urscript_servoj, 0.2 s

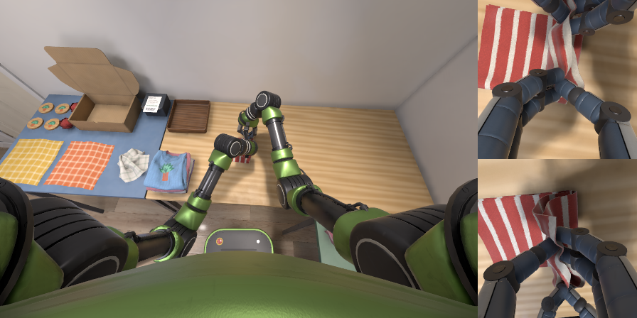R joints -12 24 82 38 -92 116, 600 -42 93, -3 0 -100, -13 -99 1, 0, tips 0 -6 145, 12 4 146, -12 3 147. L joints -28 2 108 26 -71 106, 523 -34 94, 47 0 -88, -3 -100 -1, 0, tips 0 6 144, 12 -1 146, -12 -2 146. Torso joints 643. Base. Head 0 63. Camera 97 0 829, 45 0 -89, 0 -100 0
servoj([-0.2094, 0.4230, 1.4295, 0.6552, -1.6030, 2.0273]) # right
rq_move(255) # right
set_thumb([0.000, -0.006, 0.145]) # right
set_index([0.012, 0.004, 0.146]) # right
set_middle([-0.012, 0.003, 0.147]) # right
servoj([-0.4955, 0.0333, 1.8877, 0.4467, -1.2336, 1.8510]) # left
rq_move(255) # left
set_thumb([0.000, 0.006, 0.144]) # left
set_index([0.012, -0.001, 0.146]) # left
set_middle([-0.012, -0.002, 0.146]) # left
set_torso([0.643])
set_base([0.000, 0.000, 0.0000])
set_head([0.0005, 1.0989])

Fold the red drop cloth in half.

servoj([-0.2553, 0.4411, 1.3597, 0.6451, -1.5318, 2.0308]) # right
set_thumb([0.000, 0.021, 0.127]) # right
set_index([0.012, -0.017, 0.134]) # right
set_middle([-0.012, -0.021, 0.133]) # right
servoj([-0.4364, 0.0037, 1.8791, 0.4876, -1.2253, 1.7805]) # left
set_thumb([0.000, -0.023, 0.126]) # left
set_index([0.012, 0.022, 0.132]) # left
set_middle([-0.012, 0.020, 0.133]) # left
set_base([0.000, 0.000, -0.0001])
